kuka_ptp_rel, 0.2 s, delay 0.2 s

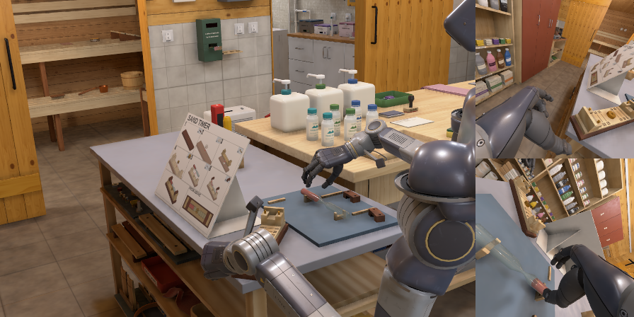R joints 66 61 -43 43 97 -76 -103, 574 -517 884, 51 4 -86, 53 78 35, 50, tips 15 14 124, 24 79 125, 6 79 126, -10 40 66, -21 39 59. L joints 26 21 -40 102 30 -60 48, 549 34 895, 16 -75 -64, -98 -20 0, 64, tips 15 7 124, 15 -100 125, 6 -43 74, -10 -40 66, -22 -39 59. Torso joints 526. Base. Camera -52 979 1494, 49 -82 -31, -86 -50 -5

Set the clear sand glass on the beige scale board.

R: PTP_REL {A1 -0.25, A2 -0.03, A3 0.10, A4 -0.57, A5 0.00, A6 0.10, A7 -0.47}
R: GRIP(50.2)
L: GRIP(64.9)
